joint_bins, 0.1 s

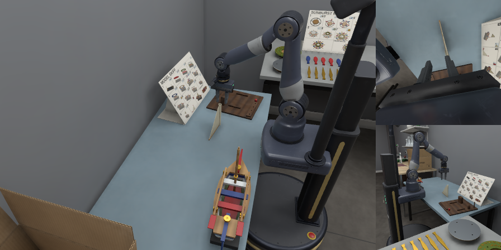R joints 14 19 104 1 58 86, 404 -84 957, 0 1 -100, 98 -19 -1, 35. Torso joints 478. Base. Camera 234 1110 1788, 23 -74 -64, -97 -26 -4

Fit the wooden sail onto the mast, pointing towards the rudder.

135 135 124 128 124 123 82 128 128 128 128
